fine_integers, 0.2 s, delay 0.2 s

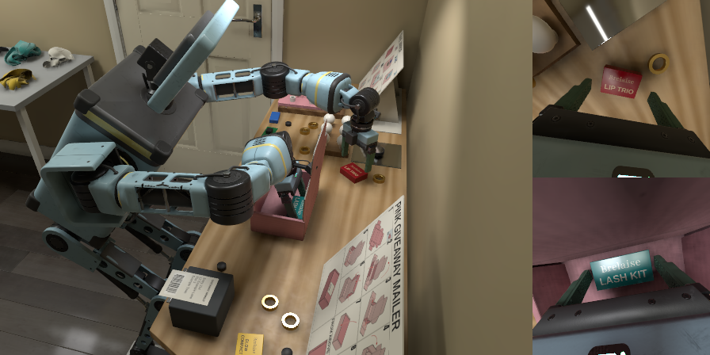R 540 9 25, 34 -3 -94, -9 -100 0, 109. L 698 225 62, 1 0 -100, 69 -72 0, 99. Base. Camera 627 -961 844, -15 79 -59, 98 19 0
54043,936,2514,30730,-1367,5392,10927,69776,22547,6167,-29165,-11651,-111,9940,0,0,0

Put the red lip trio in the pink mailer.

53514,-2242,10921,30854,-1172,5062,10927,69750,22850,1503,-29231,-11593,-126,6840,-17,4,1
